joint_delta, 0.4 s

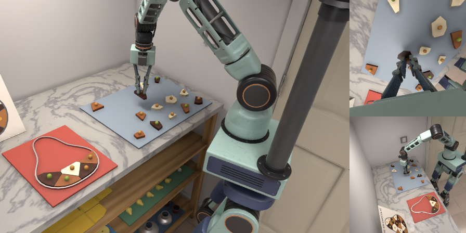R joints -10 43 -42 102 37 50 15, 498 -178 101, 1 0 -100, -90 -44 -1, 12. Torso joints 424. Base. Camera -31 780 719, 29 -77 -56, -90 -42 10

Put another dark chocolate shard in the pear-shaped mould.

R397444563552432457327488
